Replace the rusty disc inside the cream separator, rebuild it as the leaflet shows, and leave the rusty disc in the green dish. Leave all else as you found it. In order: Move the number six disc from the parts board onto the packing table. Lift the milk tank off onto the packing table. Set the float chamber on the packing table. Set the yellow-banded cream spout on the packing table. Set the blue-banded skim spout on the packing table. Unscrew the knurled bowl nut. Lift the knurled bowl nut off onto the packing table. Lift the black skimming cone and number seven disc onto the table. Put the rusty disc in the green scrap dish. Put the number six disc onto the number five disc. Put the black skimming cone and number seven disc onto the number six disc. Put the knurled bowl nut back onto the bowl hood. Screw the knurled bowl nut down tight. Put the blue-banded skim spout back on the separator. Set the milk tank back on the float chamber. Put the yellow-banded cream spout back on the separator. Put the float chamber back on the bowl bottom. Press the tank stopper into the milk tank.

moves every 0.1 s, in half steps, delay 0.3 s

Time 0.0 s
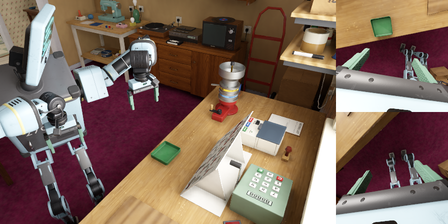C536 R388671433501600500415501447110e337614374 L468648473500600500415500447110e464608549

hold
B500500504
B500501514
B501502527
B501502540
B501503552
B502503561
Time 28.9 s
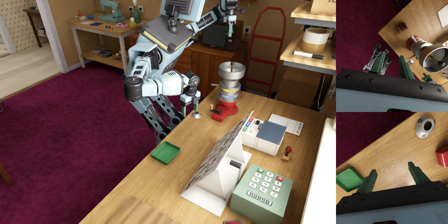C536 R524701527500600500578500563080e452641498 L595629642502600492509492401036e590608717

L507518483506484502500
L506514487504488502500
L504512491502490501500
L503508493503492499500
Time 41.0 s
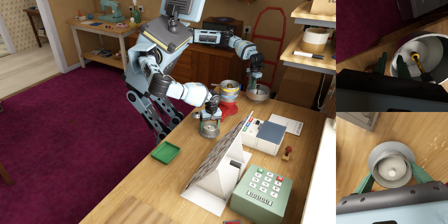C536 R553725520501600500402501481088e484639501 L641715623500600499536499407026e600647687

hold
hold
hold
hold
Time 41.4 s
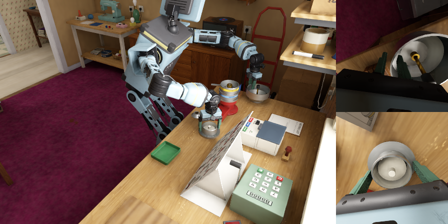C536 R553725520500600500402500481103e484639501 L641716623500600500536500407026e600647687

R500478500
R502452501
R505430509500502500500
R508418521500504500460e499462502
R515416541500506500460
R523422558500506500460
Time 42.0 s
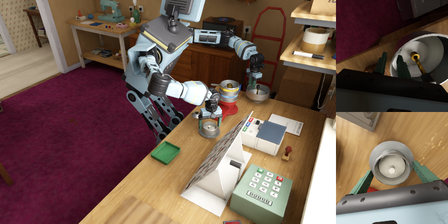C536 R553720520500600500402500481103e483637501 L641716623500600500536500407026e600647687

R529430569500506500460
R530436576502506501460
R533442580501508503465e554462527
R534446582500508500500e557460533
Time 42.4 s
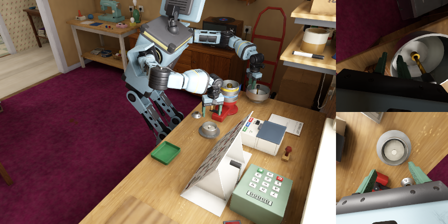C536 R556703528501600500401501485074e485630502 L641716623500600500536500407026e600647687

R534452584500506500500e559468536
R533456586500506500500e559470541
R536458587500506500500e559470545
R536460587500506500500e559474549
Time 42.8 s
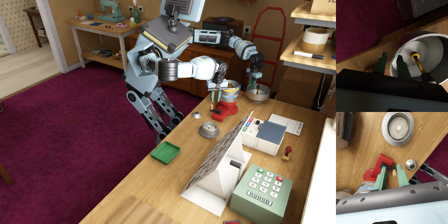C536 R563689546500600500400500490025e496622508 L641716623500600500536500407026e600647687

R535466587500506500500e558476553
R532476581500506500500e553480553
R526490561
R517502538501502498500
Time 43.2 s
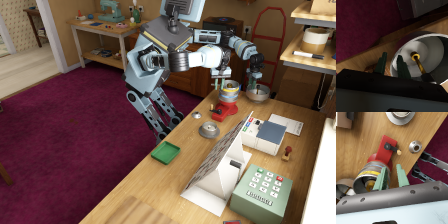C536 R570680565500600500400500495025e509616518 L641716623500600500536500407026e600647687

R507506518
R502502505
hold
hold
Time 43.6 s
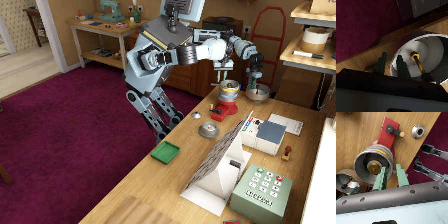C536 R575677579500600500400500498025e518613527 L641716623500600500536500407026e600647687

R499518502500504500500
R501534503500508500500
R501534503
R500522500500502500500
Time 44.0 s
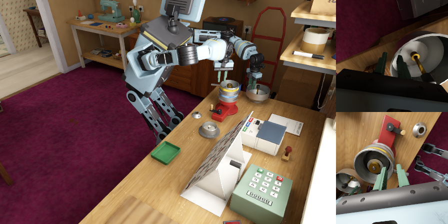C536 R576678579501600500400501498025e518613527 L641716623500600500536500407026e600647687

R498522499
R500528500
R500524500
R500516500
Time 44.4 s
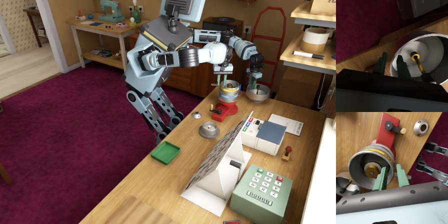C536 R576684580500600500400500502025e520616527 L641716623500600500536500407026e600647687

R500508500
hold
hold
R500500500500500500476
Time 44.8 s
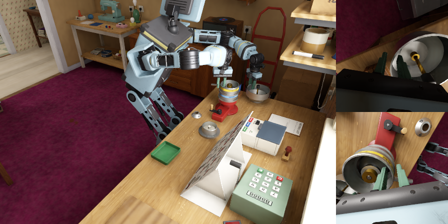C536 R576689580500600500400500502025e520619527 L641716623500600500536500407026e600647687

hold
hold
hold
hold
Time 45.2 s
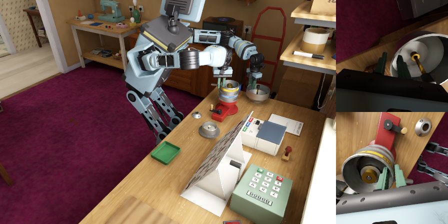C536 R576689580500600500400500502009e521619527 L641716623500600500536500407026e600647687

hold
R501476498e498482506
R501448498
R500426500
R497418497
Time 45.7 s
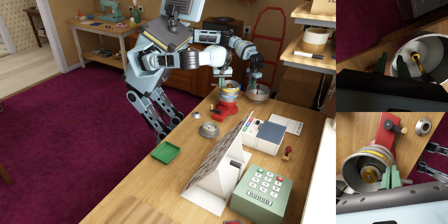C536 R575689580500600500400500502003e520619527 L641716623500600500536500407026e600647687

R485428478
R469450456
R450474433e434488450
R440490417e421500440
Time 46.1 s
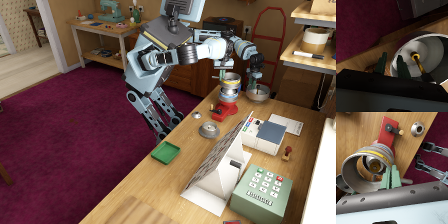C536 R575673579500600500400500502003e518612527 L641716623500600500536500407026e600647687

R436504411e416514438
R436514411e413520443
R435522413e409524448
R437526414e412530456
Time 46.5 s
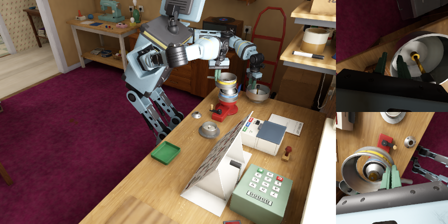C536 R564669563500600500400500502003e505610517 L641716623500600500536500407026e600647687

R437530414e410534461
R439532415502500501500
R440536417
R440540417
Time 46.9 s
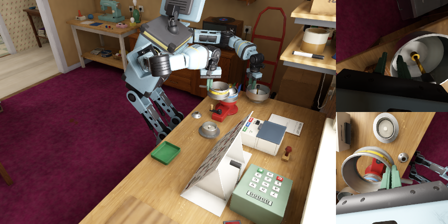C536 R550674544500600500400500502003e486616506 L641716623500600500536500407026e600647687

R439546419
R441548420e420540494
R444550424e422534499
R445554424
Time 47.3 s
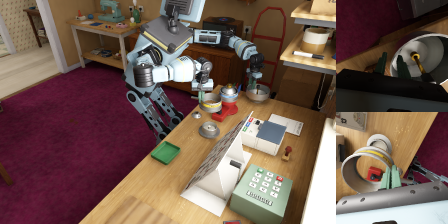C536 R537683525500600501400500502003e466625500 L641716623500600500536500407026e600647687

R447562427
R449568430
R453574436
R461580444
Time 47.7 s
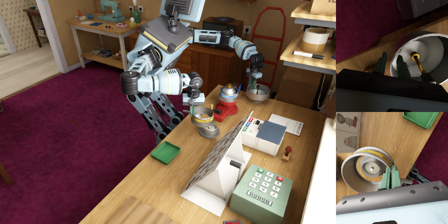C536 R525695508500600500400500502003e450634499 L641716623500600500536500407026e600647687

R470582459
R481576474
R490558487
R497538497501500498520
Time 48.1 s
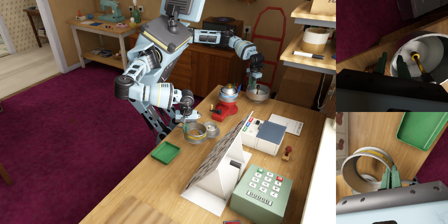C536 R515712495499600500400499502003e440641501 L641716623500600500536500407026e600647687

R502518501
hold
R500500500
hold
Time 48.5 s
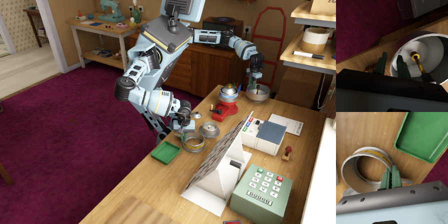C536 R514723492500600501400500502011e441643500 L641716623500600500536500407026e600647687

hold
R500474500
R501448503500496500518
R512432514500482500500
R525428528500466500500
